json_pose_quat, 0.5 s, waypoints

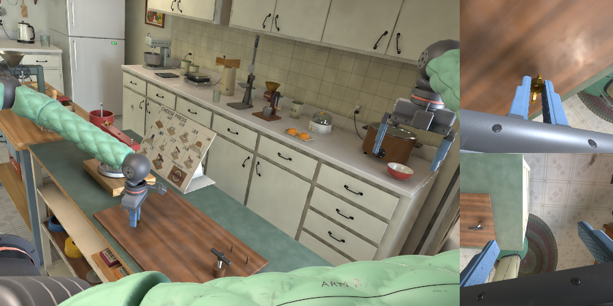R 740 -573 514, 0 0 -100, 0 -100 0, 110. L 623 116 61, 0 0 -100, -93 -38 0, 17. Base. Camera -30 -499 749, 83 38 -41, 48 -87 15
{"right": {"position": [0.740, -0.573, 0.514], "rotation": [0.001, 1.000, 0.000, -0.001], "gripper": 0.110}, "left": {"position": [0.623, 0.116, 0.061], "rotation": [0.002, -0.831, 0.557, 0.000], "gripper": 0.017}, "base": [0.000, 0.000, 0.000]}

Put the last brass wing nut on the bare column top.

{"left": {"position": [0.719, 0.219, 0.181], "rotation": [0.000, -0.835, 0.550, -0.001], "gripper": 0.000}}
